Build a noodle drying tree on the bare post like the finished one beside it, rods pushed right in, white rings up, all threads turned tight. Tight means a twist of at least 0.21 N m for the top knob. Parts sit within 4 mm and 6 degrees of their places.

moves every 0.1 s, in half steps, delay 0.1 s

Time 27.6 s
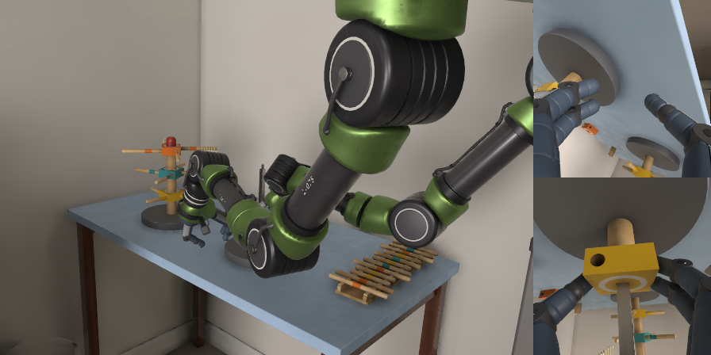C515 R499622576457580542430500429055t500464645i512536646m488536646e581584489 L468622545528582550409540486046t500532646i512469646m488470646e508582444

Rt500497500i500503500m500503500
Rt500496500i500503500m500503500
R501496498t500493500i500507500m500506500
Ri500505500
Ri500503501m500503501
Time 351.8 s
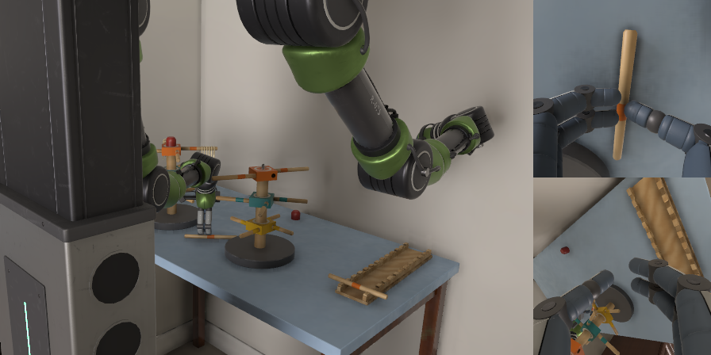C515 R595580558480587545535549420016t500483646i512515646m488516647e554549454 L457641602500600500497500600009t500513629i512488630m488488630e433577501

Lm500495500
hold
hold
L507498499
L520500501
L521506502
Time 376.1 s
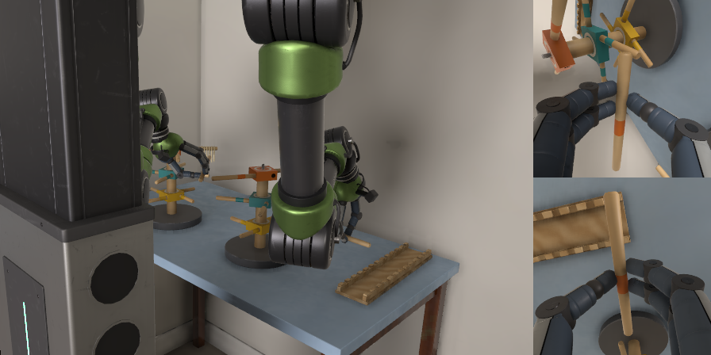C515 R548608527500600498427499432007t500487645i512511646m488511647e515574435 L457588584580559514439578515008t500512644i512487646m488488646e426578496

R476470513502508496500 L547474554478434469500
R474472512504508497500 L547478554476436472500
R474472512504508497500 L546482552472436475500
R474472512504506497500 L548484548470436476500
R476470513502508496500 L548488546466436479500
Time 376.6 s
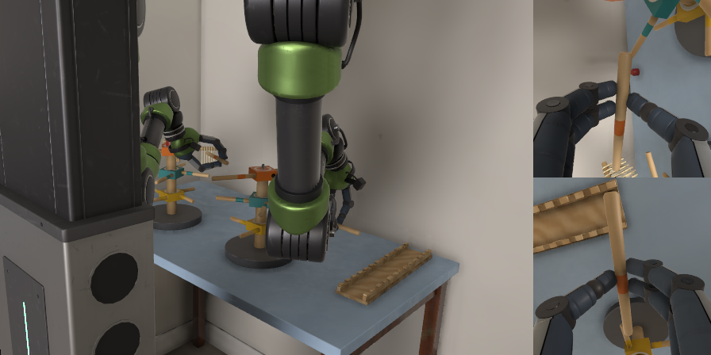C515 R542602531503600500423502436007t500487645i512511646m488511647e513573438 L468582597577546544461589475008t500512644i512487646m488488646e427578499

R474470512502508496500 L548488544463436480500
R474472512502508496500 L545492540462438481500
R474472512502508496500 L541494538460438482500
R474472512504508497500 L537498534459440484500
R474472512504508497500 L532498534457440483500
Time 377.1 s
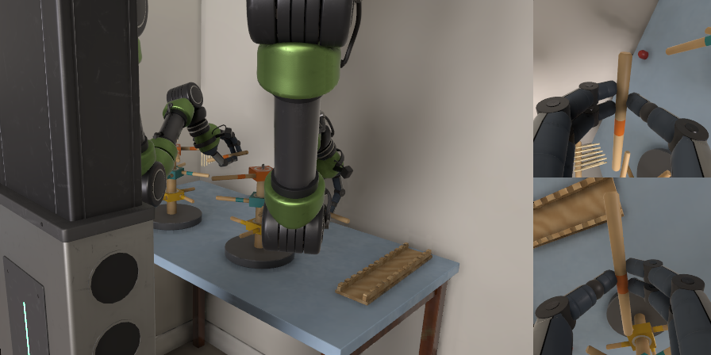C515 R537596534506600501420505441007t500487645i512511646m488511647e511571442 L477580608558551564495580440008t500512644i512487646m488488646e432575506

R474474512504508497500 L526500533457440483500
R474474512502508496500 L520502532455442482500
R474474512502508496500 L513504533454444480500m500508496
R475474510502508496500 L504504533455444478500
R476476508504506497500 L495502533455444478500
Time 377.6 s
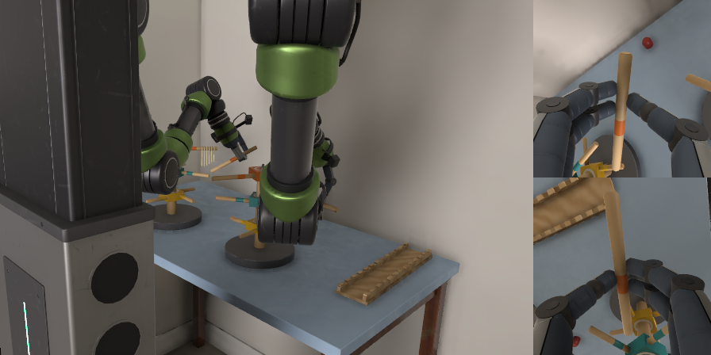C515 R531591537508600502416508446007t500487645i512511646m488511647e509569446 L483581616536567565535555424007t500512644i512487646m488488646e436571517

R476476508504506497500 L489502530455444478500
R478476509504506497500 L485498526455444478500
R478476509502506496500 L482498522455444478500
R478478509501506498500 L479496516456444480500
R478478509503508499500 L477494511456442480500
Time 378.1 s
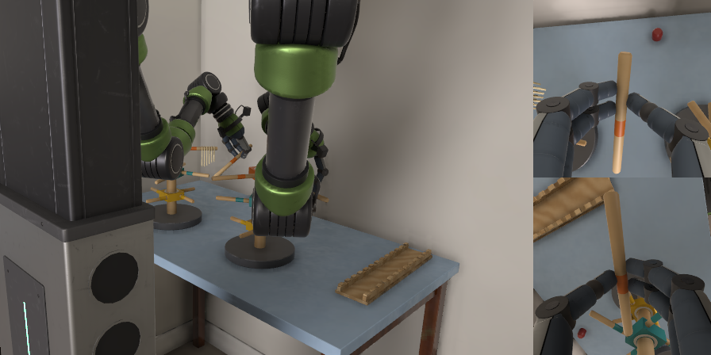C515 R526586540511599504414511450007t500487645i512511646m488511647e506567449 L480583623524582552573520435007t500512644i512487646m488488646e437565527

R479478507504508497500 L479492503457440483500
R479478507504506497500 L480490495458440486500
R479478507502506496500 L484486488460438487500
R479478510502506496500 L489484481462438488500
R478480509502506496500 L495484473463436488500
